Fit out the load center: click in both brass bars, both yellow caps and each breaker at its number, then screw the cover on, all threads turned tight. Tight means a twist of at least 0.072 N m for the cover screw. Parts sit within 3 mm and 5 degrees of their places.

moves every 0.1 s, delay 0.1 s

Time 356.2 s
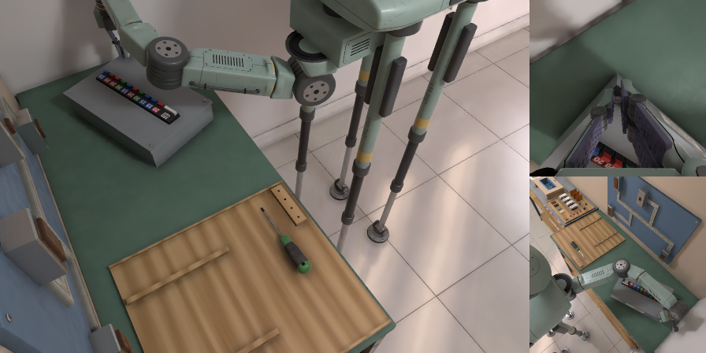C553 R388708531500600500600500496007e440665459

R502500498500559499500
R502500498500560500500
R501500497500560500500e501496497
R501500497500559500500
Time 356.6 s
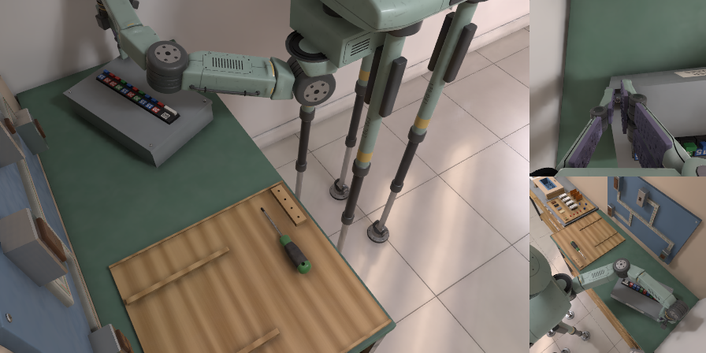C553 R389708530500600500564500423007e439667458

R500500497500558500500
R499500497500559500500
R499500497500557500500
R499500497500550500500
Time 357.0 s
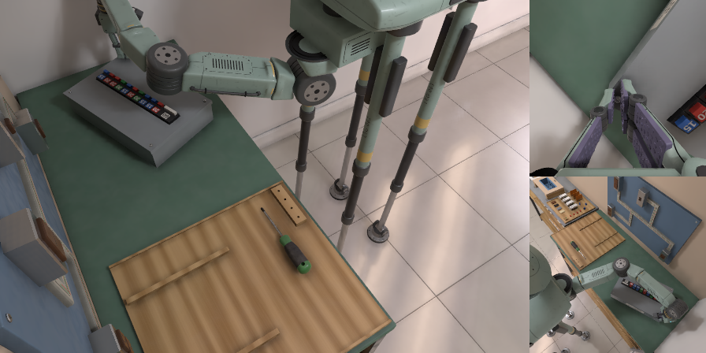C553 R389708529500600500486500401007e439667456

R499500498500539501500
R499500499500523501500
hold
hold
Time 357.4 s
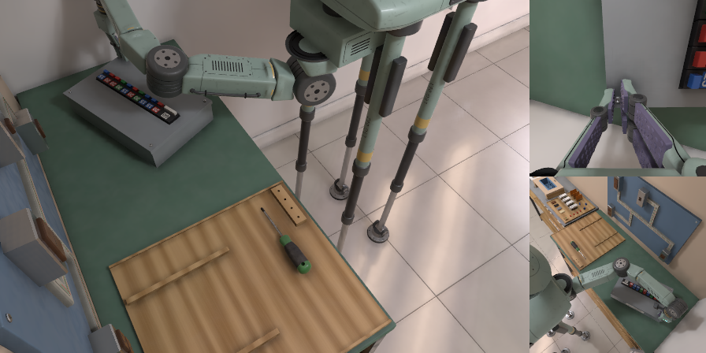C553 R389708528500600500436500423007e439668456

hold
R500500500500500500510
R500500500500500500507
hold
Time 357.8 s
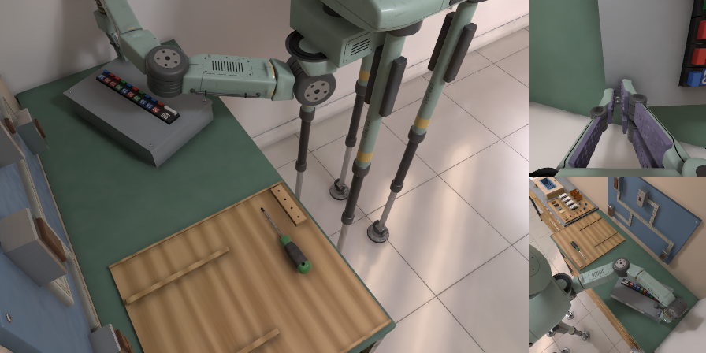C553 R389708528500600500435500424009e439668456

hold
R500500500500493500500
R500500501500479500500
R501500502500464500500
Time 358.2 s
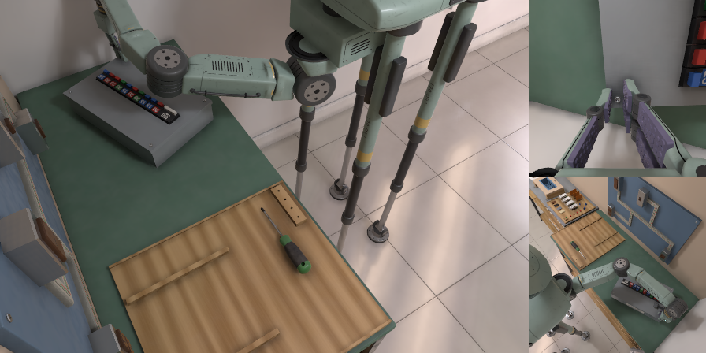C553 R389708528500600500437500422014e439668456

R501500503500451500500
R501500503500445500500
R500500503500442500500
R499500503500441500500
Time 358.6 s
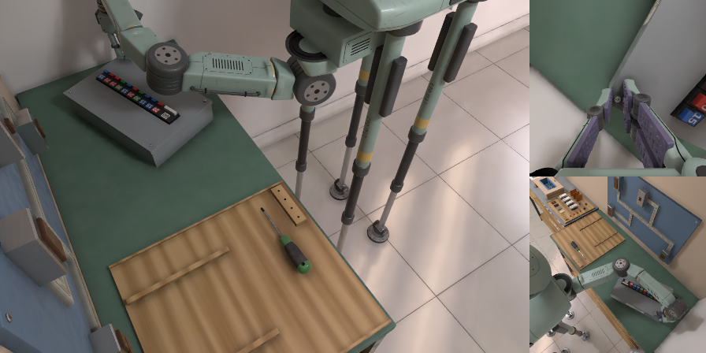C553 R389708529500600500495500400014e440666456

R498500503500441500500
R498500503500442500500
R498500502500441500500
R498500502500440500500
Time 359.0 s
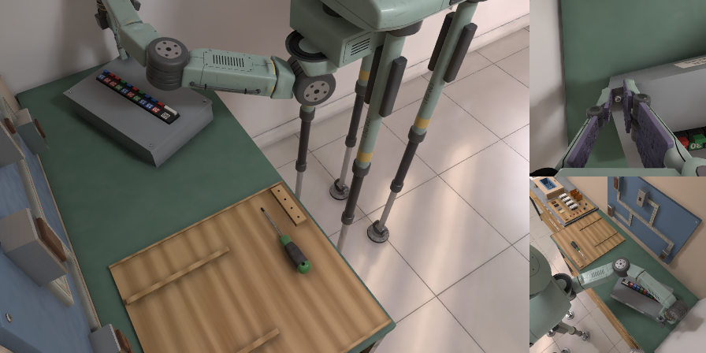C553 R389708530500600500577500437015e440663458

R497500501500441500500
R497500500500441501500
R497500499500440501500
R497500499500441500500
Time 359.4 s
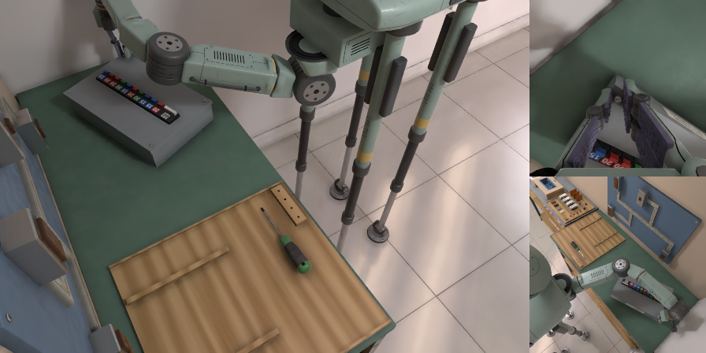C553 R388708531500600500600500505014e441661459

R497500499501441500500
R498500498500442500500
R498500497500442500500
R498500497500441500500
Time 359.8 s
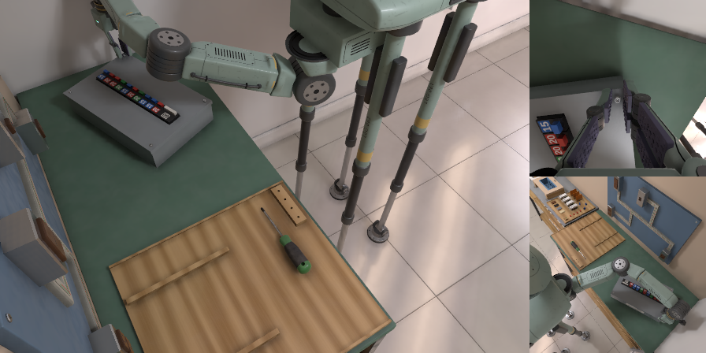C553 R387708530500600500555500584015e442657459

R499500497500442500500
R500500496500441501500
R501500497500441500500
R502500497500441500500e502496497
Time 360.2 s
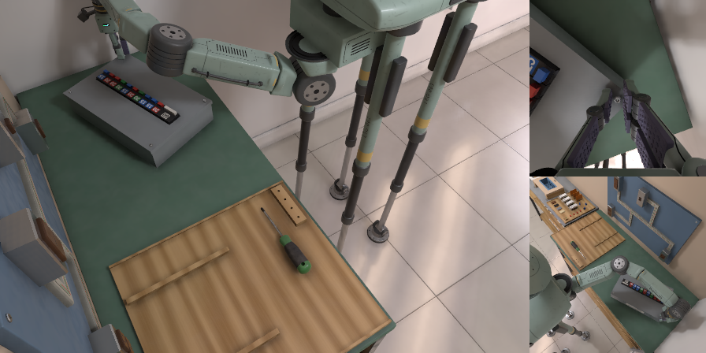C553 R386708529500600500485500599015e443655459

R502500498500442500500e499503496
R502501498500440500500
R502500499500441500500e500502497
R503500499500446500500e500503497
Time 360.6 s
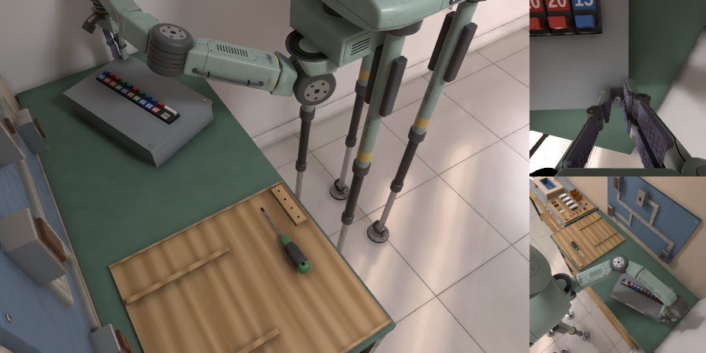C553 R387708528500600500412500547014e443654457

R502500499500456500500
R501500499500469500485
R501500500500485500500
hold
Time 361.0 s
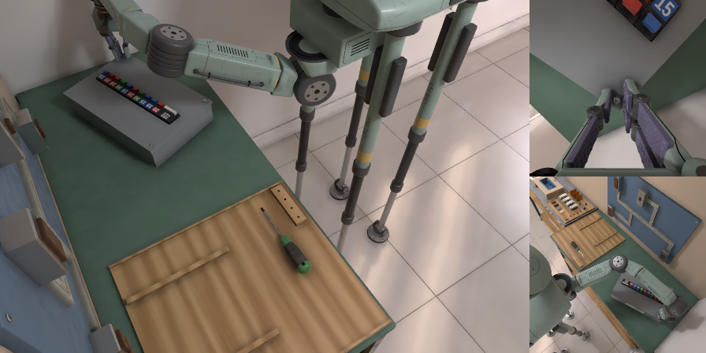C553 R388708527500600500400500496014e444654457

hold
hold
hold
R500500500
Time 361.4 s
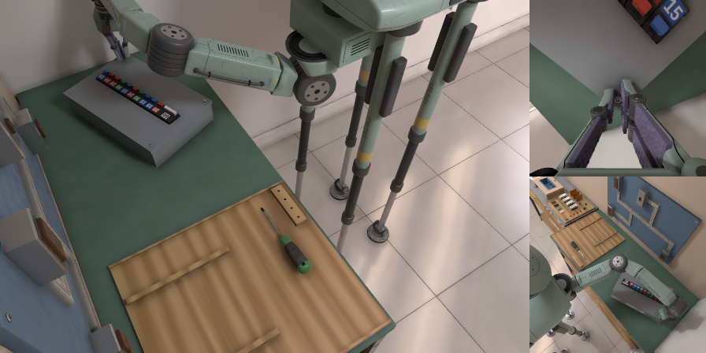C553 R388708527500600500400500492008e444653456

hold
R499500500500508500500
R499500500500521500500
R498500500500536500500
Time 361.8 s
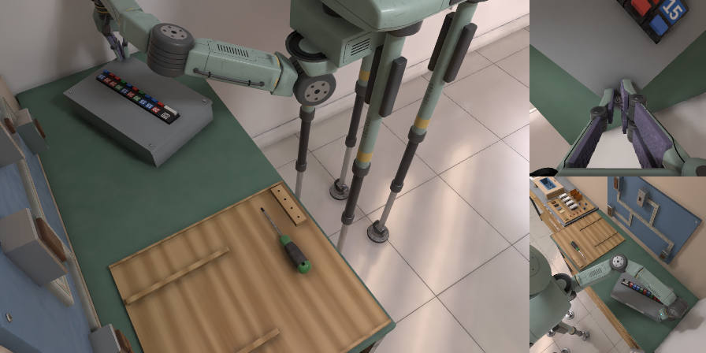C553 R388708527500600500400500496007e444654456

R497500501500549500500
R497500501500557500500
R497500502500561500500
R498500503500561500500
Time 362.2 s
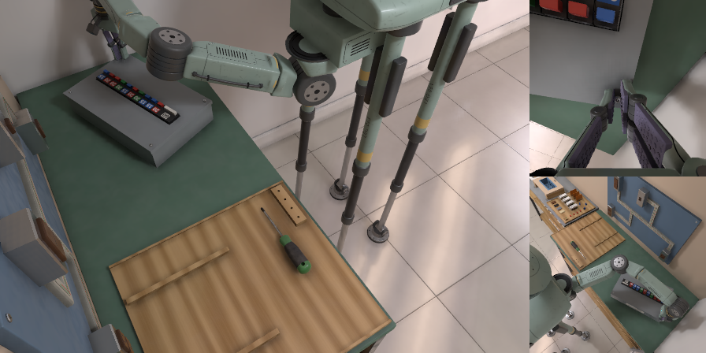C553 R387708528500600500423500564007e442658457

R498500503500560500500
R499500503500560500500
R500500503500560500500
R500500503500559500500
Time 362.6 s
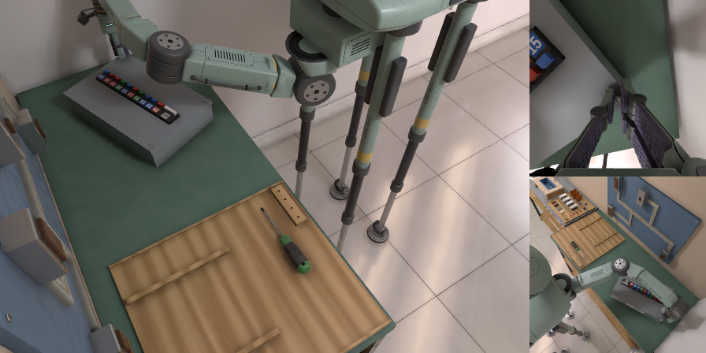C553 R386708529500600500488500599007e441660458

R501500503500560500500
R502500502500560500500
R502500502500561500500
R503500501500560499500
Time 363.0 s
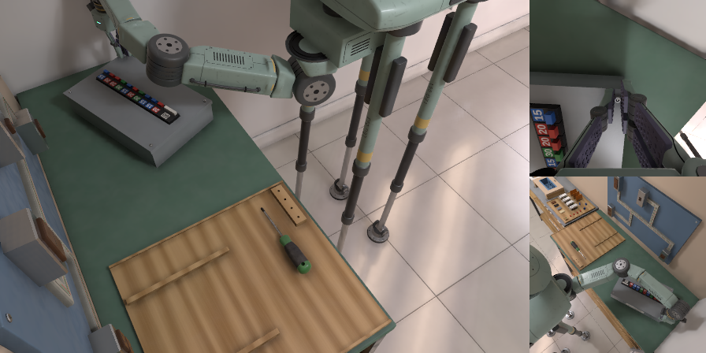C553 R387708530500600500566501575007e440663459

R503500501500560499500
R503500500500558499500
R503500500500556500500
R503500499500553500500
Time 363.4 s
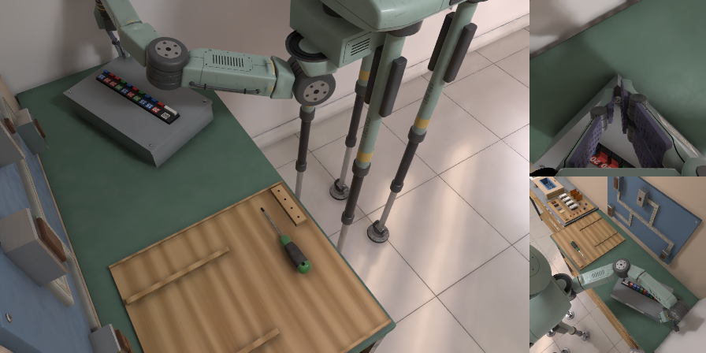C553 R388708531500600500600500491007e439665458

R502500499500550500500
R502500499500547499500
R502500499500548500500
R502500499500548500500e501496498
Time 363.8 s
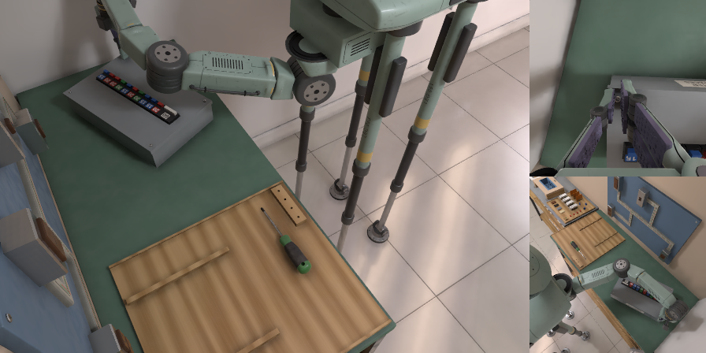C553 R389708530500600500577500436007e439667458

R502500498500548500500
R501500498499547500500
R500500497500547500500
R499500497500548500500
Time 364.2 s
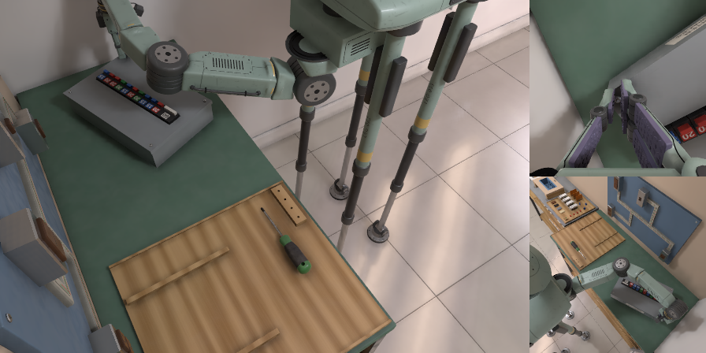C553 R389708529500600500521500402007e440666456

R499500497500548500500
R499500498499545500500
R499500498499540500500
R499500498500528500500
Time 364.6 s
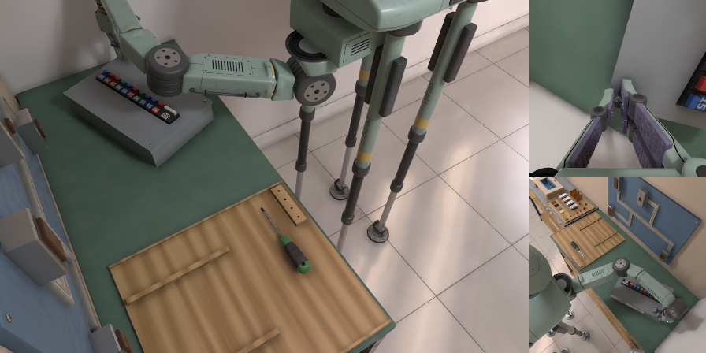C553 R389708528500600500456500410008e439668456

R500500499500513500500
R500500499500504500500
hold
hold
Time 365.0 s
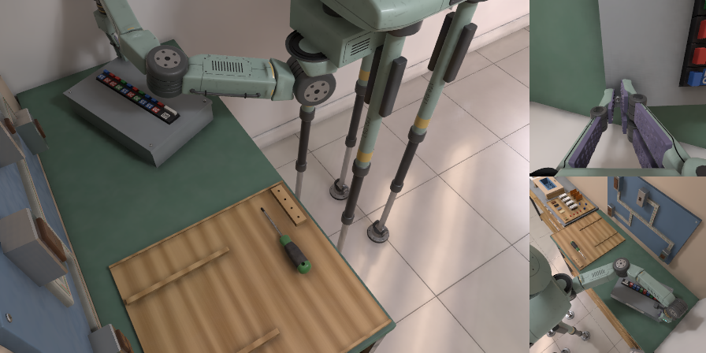C553 R389708528500600500435500424007e439668456

hold
R500500500500499500510
hold
hold
hold
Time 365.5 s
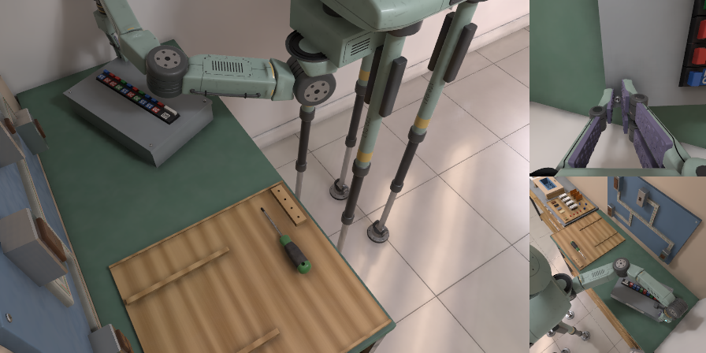C553 R389708528500600500435500424012e439668456

hold
hold
R500495500
R500486500
R501470500500500500532
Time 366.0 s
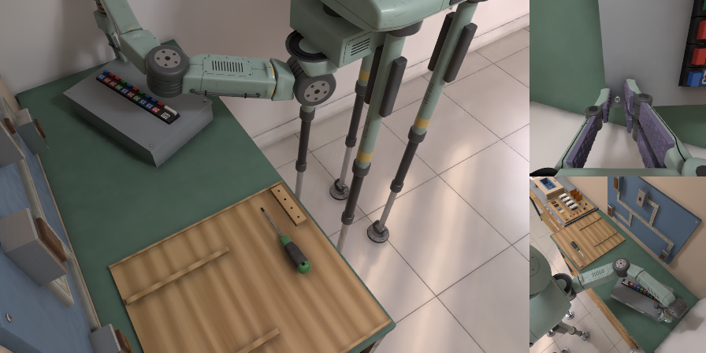C553 R389707528500600500435500424017e439667456

R502455500500498500500
R506449499500490500500
R512451497500478500500
R518461495500466500500
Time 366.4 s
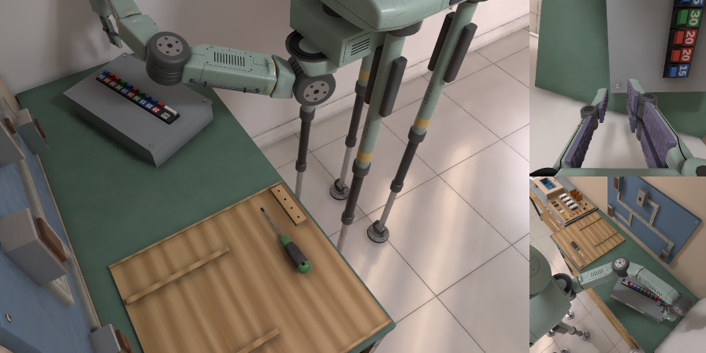C553 R390692528500600500439500420029e441660459

R522476494500457500500
R524491493500454500500
R524498493500453499500
R522500494500457499500
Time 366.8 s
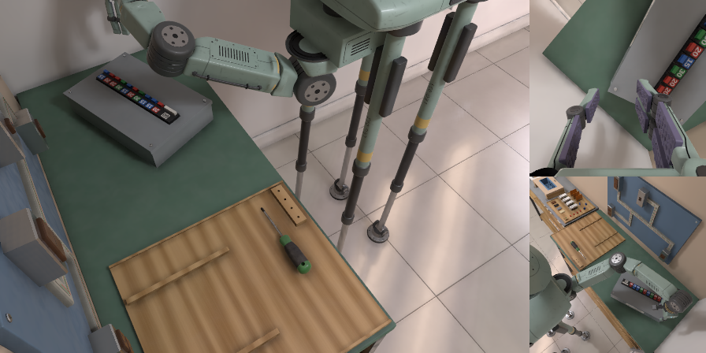C553 R398680526499600500490500401049e445652455

R517500496500466499500
R511500497500479499500
R505501498500490499500
hold
